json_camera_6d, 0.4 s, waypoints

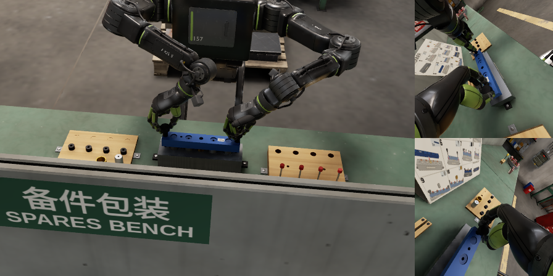R -125 -30 1400, -5 74 67, -100 1 -8, 15, tips 3 32 122, 24 59 124, 7 66 125, -10 43 56, -22 42 51. L 93 -11 1393, -5 73 68, 100 8 -1, 13, tips 29 -33 123, 25 -66 126, 5 -57 124, -10 -43 56, -22 -41 51. Base. Camera 1869, 4 -73 -68
{"right": {"position": [-0.125, -0.030, 1.400], "rotation": [0.067, 0.672, -0.737, -0.997, 0.009, -0.083], "gripper": 0.015, "thumb": [0.003, 0.032, 0.122], "index": [0.024, 0.059, 0.124], "middle": [0.007, 0.066, 0.125], "ring": [-0.010, 0.043, 0.056], "little": [-0.022, 0.042, 0.051]}, "left": {"position": [0.093, -0.011, 1.393], "rotation": [0.062, -0.677, 0.733, 0.997, 0.077, -0.014], "gripper": 0.013, "thumb": [0.029, -0.033, 0.123], "index": [0.025, -0.066, 0.126], "middle": [0.005, -0.057, 0.124], "ring": [-0.010, -0.043, 0.056], "little": [-0.022, -0.041, 0.051]}, "base": [0.000, 0.000, 0.000]}

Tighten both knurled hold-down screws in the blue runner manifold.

{"right": {"position": [-0.124, -0.034, 1.401], "rotation": [-0.024, 0.677, -0.736, -0.999, -0.049, -0.013], "gripper": 0.001, "thumb": [0.029, 0.068, 0.103], "index": [0.021, 0.046, 0.118], "middle": [0.005, 0.044, 0.114], "ring": [-0.010, 0.044, 0.056], "little": [-0.021, 0.041, 0.052]}, "left": {"position": [0.094, -0.013, 1.394], "rotation": [0.152, -0.666, 0.730, 0.988, 0.132, -0.086], "gripper": 0.001, "thumb": [0.010, -0.067, 0.106], "index": [0.021, -0.042, 0.116], "middle": [0.005, -0.046, 0.118], "ring": [-0.010, -0.043, 0.056], "little": [-0.021, -0.041, 0.052]}, "base": [0.000, 0.000, 0.000]}
